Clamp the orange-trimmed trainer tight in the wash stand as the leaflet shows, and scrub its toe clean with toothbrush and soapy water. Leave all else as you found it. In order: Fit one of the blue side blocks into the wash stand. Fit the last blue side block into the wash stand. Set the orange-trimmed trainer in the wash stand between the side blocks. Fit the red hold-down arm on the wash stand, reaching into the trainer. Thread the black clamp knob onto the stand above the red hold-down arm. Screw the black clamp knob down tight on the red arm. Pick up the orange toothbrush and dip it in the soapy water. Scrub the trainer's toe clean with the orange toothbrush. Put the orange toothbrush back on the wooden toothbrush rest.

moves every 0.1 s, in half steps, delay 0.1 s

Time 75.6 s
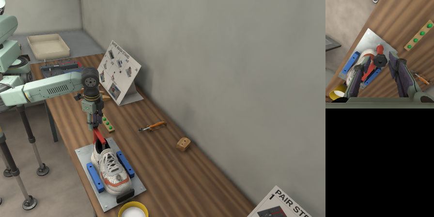C538 R443683447500600500530500595047e358649434

hold
R500500500500500500475
hold
hold
hold
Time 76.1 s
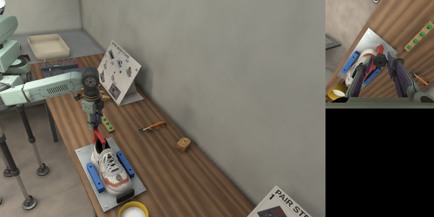C538 R443683447500600500529500596040e358648434

hold
hold
hold
hold
R499500498500514500500
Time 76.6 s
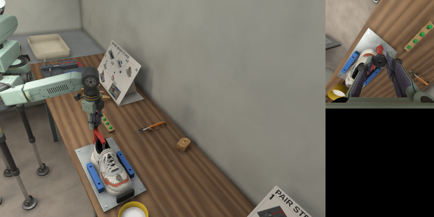C538 R443683447500600500529500596034e358648434

R499500498500538500500
R499500498500566500500
R499500498500592500500
R499500498500606500500
R499500498500610500500
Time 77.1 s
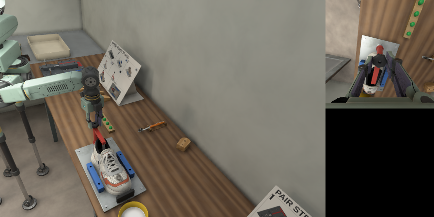C538 R443683447500600500575500567034e357646435

R499500496500614500500e489470510
R499500496500614500500e493486504
R499500496500612500500e496498499
R499500496500610500500e493500498
R497500497500610500500e497504497
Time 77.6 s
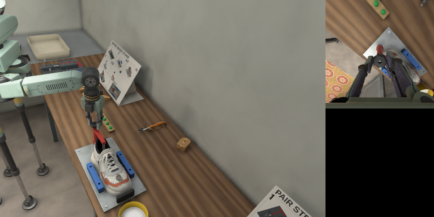C538 R444683447501600501595500470034e356642436

R497500497500612500500
R497500497498612501500e497500499
R495500498498612501500
R495500498501610502500e498500501
R495500498501612502500e501508497
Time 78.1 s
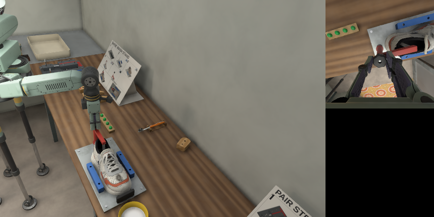C538 R444683447502600500533499406033e355641436

R495500498501612502500
R495500498501614502500e500500500
R495500498501612502500e500504500
R496500499503612501500
R494500500502612499500e499502498
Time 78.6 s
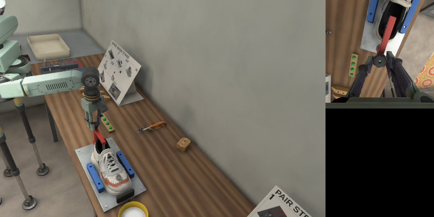C538 R444683447501600499429500430033e356641436

R496500499502612499500
R496500499502610499500e501508496
R496500499502612499500e501508496
R496500501502612499500
R496500501502612499500e497502499
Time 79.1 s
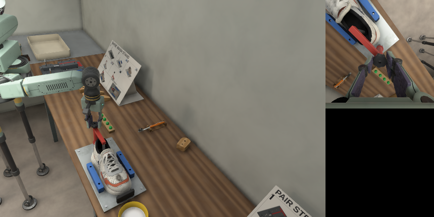C538 R444684447500600499403500524033e356642436

R496500501500602500500
R498500501500582500500e498496501
R498500501500552500500
R498500501500526500500
hold
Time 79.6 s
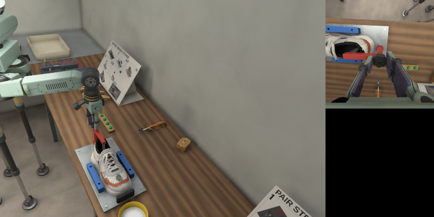C538 R444684447500600500443500582033e355640436

hold
R498500501500500500513
hold
hold
hold
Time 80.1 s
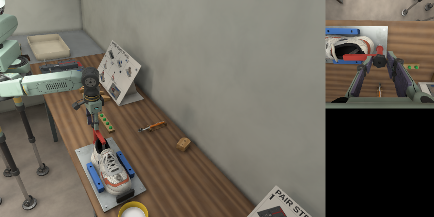C538 R443684447500600500444500583042e355640436

hold
hold
R500500500500496500500
R500500500500474500500
R500498500500448500500
R500498500500420500500
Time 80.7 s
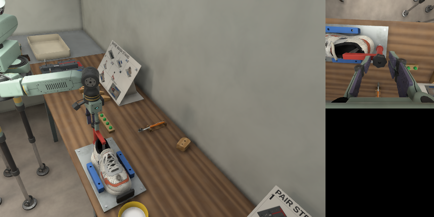C538 R443684447500600500438500578047e355641436

R500500500500400500500
R500502500501392502500
R500502500501392502500
R501500502500390500500
R500500500500390500500
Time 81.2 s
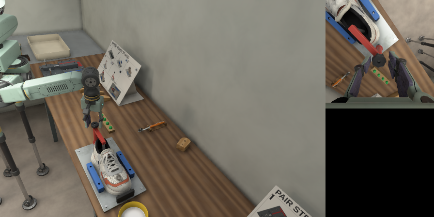C538 R443683447500600500400500501047e357646435

R500500500500390500500e504510499
R500500500500388500500e500500500
R500500500498390501500
R500500500500392500500e504506499
R500502500500390500500e501494502
